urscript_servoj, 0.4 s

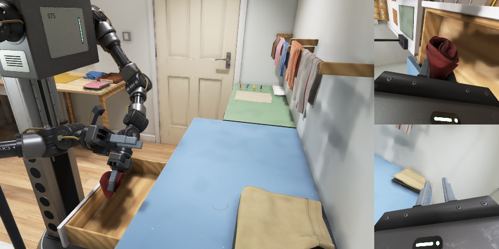R joints 3 39 -44 118 47 -21 -26, 548 -304 1084, 100 0 4, -3 -71 71, 27. L joints 39 -3 -90 63 -23 -10 -53, 387 -218 819, 3 -76 -65, -2 65 -76, 22. Torso joints 893. Base. Camera 839 -821 1410, -24 87 -42, 96 27 0
servoj([0.0527, 0.6851, -0.7681, 2.0585, 0.8235, -0.3587, -0.4540]) # right
rq_move(193) # right
servoj([0.6877, -0.0584, -1.5682, 1.1038, -0.4054, -0.1735, -0.9247]) # left
rq_move(203) # left
set_torso([0.893])
set_base([0.000, 0.000, 0.0000])

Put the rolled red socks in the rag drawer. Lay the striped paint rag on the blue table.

servoj([0.0536, 0.6867, -0.7652, 2.0644, 0.8212, -0.3648, -0.4552]) # right
servoj([0.6909, -0.0571, -1.5690, 1.1119, -0.4065, -0.1781, -0.9196]) # left
rq_move(204) # left
set_torso([0.851])
